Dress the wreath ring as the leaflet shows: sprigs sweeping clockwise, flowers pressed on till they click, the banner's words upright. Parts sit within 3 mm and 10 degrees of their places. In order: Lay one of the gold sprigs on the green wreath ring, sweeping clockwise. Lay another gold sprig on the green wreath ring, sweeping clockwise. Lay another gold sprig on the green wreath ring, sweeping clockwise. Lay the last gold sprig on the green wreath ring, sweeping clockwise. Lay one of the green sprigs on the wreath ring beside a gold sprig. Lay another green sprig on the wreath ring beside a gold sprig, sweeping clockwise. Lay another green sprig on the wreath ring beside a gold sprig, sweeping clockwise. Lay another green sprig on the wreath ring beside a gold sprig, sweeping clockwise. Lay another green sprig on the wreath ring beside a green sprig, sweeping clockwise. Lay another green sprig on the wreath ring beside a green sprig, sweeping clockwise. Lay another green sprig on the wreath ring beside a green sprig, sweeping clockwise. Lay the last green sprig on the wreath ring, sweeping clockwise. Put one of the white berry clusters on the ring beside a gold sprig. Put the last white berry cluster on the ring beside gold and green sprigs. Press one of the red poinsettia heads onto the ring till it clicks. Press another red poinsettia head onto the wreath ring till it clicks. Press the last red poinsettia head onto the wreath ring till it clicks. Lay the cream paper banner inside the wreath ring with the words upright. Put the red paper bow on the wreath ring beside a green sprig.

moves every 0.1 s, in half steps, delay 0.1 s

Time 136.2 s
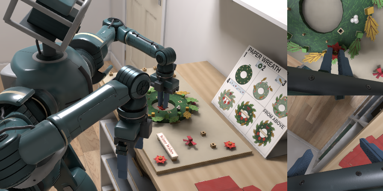C530 R498662447500600500530500596110e442626402 L525717607501600499578499438014e471657658

L490518520
L498512506
L500506500
hold
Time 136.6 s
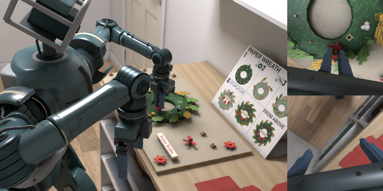C530 R498662447500600500530500596110e442626402 L523720611501600499577499437014e464658659

L500500500
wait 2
L498502499
L498504499503500500500
L498506499
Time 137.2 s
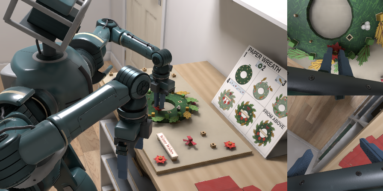C530 R498662447500600500530500596110e442626402 L522721611501600499578499437014e464658659

L500510500
L500512500
L500512500
L500510500
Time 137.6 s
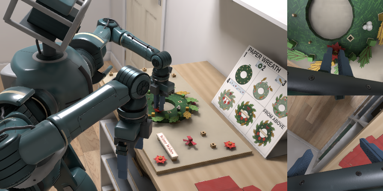C530 R498662447500600500530500596110e442626402 L522723611501600500577499437014e465658659

L500510500
L500512500
L500514500
L500516500
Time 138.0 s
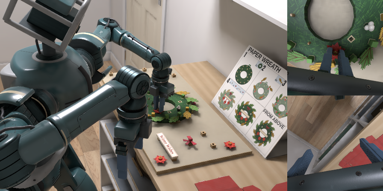C530 R497662447500600500530500596110e442626402 L522724611501600500578499437015e465658659

hold
hold
L500508500499500502509
L500500500
L500498500
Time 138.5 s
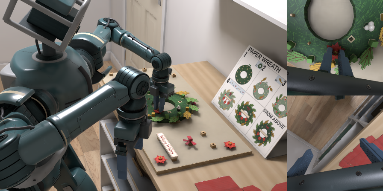C530 R497662447500600500530500596110e442626402 L522724611501600500578500437018e465658659

L500496500
L500484500
L501472496
L502474478
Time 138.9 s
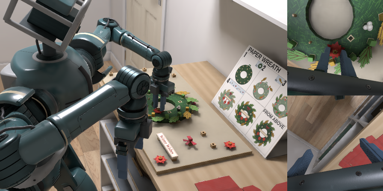C530 R498662447500600500530500596110e442626402 L522722611501600500578499437024e465658659

L500480457500498500500
L501490427
L501498402500496500500
L500502386500494500500
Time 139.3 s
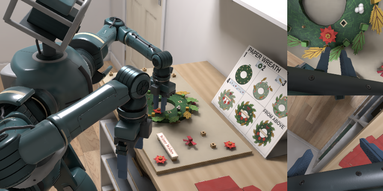C530 R497662447500600500530500596110e442626402 L522718598501600500578499438024e473656657

L501502382500494500500
L501500379500494500500e628472430
L500500376498494499500e624470412
L502500377498494499500e613476400
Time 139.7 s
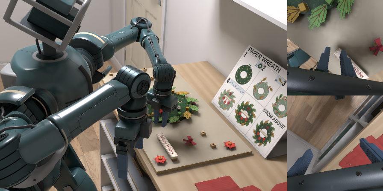C530 R498662448500600500530500596110e442625402 L523718572501600501581500441024e500651646

L501502382499494502500e598488391
L501506384497494500500e582494389
L501512394498496499500e565500391
L501520417498498499500e545504413
